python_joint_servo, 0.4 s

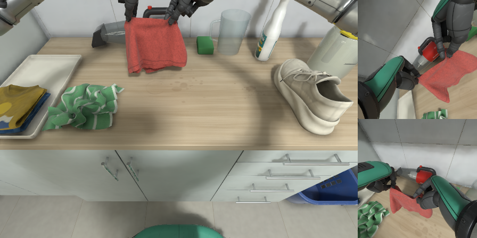R joints 94 27 -78 72 91 -48 49, 651 30 1080, -11 66 -75, 99 15 -1, 0, tips 5 45 121, 18 51 125, 7 45 63, -10 43 56, -22 42 51. L joints 90 30 -66 87 40 -87 42, 648 132 1082, 16 21 -97, -99 3 -16, 0, tips 5 -45 121, 17 -51 125, 7 -45 63, -10 -43 56, -22 -41 51. Torso joints 248. Base. Head 0 46. Camera 132 0 1293, 60 0 -80, 0 -100 0
right.servo_j([1.649, 0.477, -1.353, 1.264, 1.586, -0.829, 0.848])
right.gripper.move(0.000)
right.move_thumb(0.005, 0.045, 0.121)
right.move_index(0.018, 0.051, 0.125)
right.move_middle(0.007, 0.045, 0.063)
right.move_ring(-0.010, 0.043, 0.056)
right.move_little(-0.022, 0.042, 0.051)
left.servo_j([1.572, 0.527, -1.150, 1.522, 0.706, -1.522, 0.740])
left.gripper.move(0.000)
left.move_thumb(0.005, -0.045, 0.121)
left.move_index(0.017, -0.051, 0.125)
left.move_middle(0.007, -0.045, 0.063)
left.move_ring(-0.010, -0.043, 0.056)
left.move_little(-0.022, -0.041, 0.051)
torso.move(0.248)
base.move(0.000, 0.000, 0.000)
head.move(0.001, 0.801)

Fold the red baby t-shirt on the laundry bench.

right.servo_j([1.619, 0.447, -1.349, 1.206, 1.581, -0.797, 0.797])
right.move_thumb(0.017, 0.054, 0.119)
right.move_index(0.019, 0.038, 0.119)
right.move_middle(0.007, 0.044, 0.063)
right.move_little(-0.021, 0.041, 0.051)
left.servo_j([1.540, 0.533, -1.158, 1.509, 0.666, -1.460, 0.752])
left.move_thumb(0.016, -0.055, 0.119)
left.move_index(0.019, -0.039, 0.119)
left.move_middle(0.007, -0.044, 0.063)
left.move_little(-0.021, -0.041, 0.051)
